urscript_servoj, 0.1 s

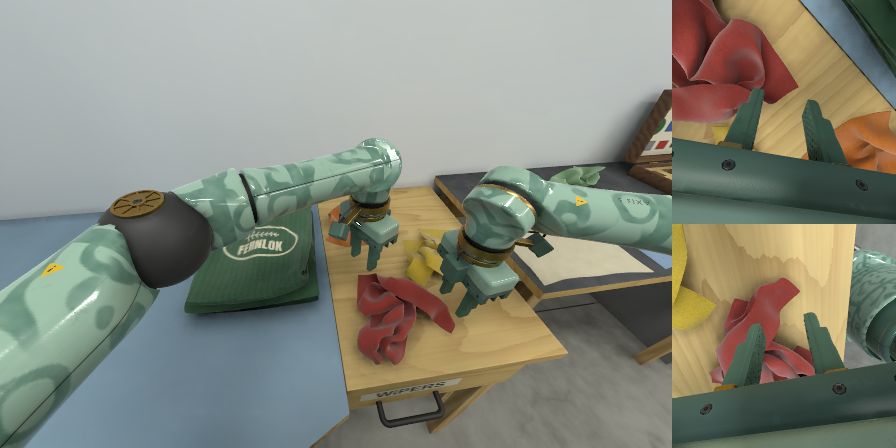R joints 99 63 -90 128 -127 109 114, 405 -261 911, 0 -1 -100, -99 -11 1, 38. L joints 102 -15 -94 52 126 -105 39, 525 -123 912, 0 0 -100, 88 48 0, 38. Torso joints 254. Base. Head -9 40. Camera 186 -13 1298, 76 -12 -64, -15 -99 0
servoj([1.7325, 1.1056, -1.5772, 2.2375, -2.2163, 1.8963, 1.9837]) # right
rq_move(167) # right
servoj([1.7760, -0.2685, -1.6350, 0.8992, 2.1956, -1.8376, 0.6779]) # left
rq_move(167) # left
set_torso([0.254])
set_base([0.000, 0.000, 0.0000])
set_head([-0.1509, 0.6979])

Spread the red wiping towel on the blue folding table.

servoj([1.7087, 1.1064, -1.5708, 2.2398, -2.2290, 1.8896, 2.0585]) # right
servoj([1.7641, -0.2800, -1.6388, 0.8793, 2.1848, -1.8288, 0.6745]) # left
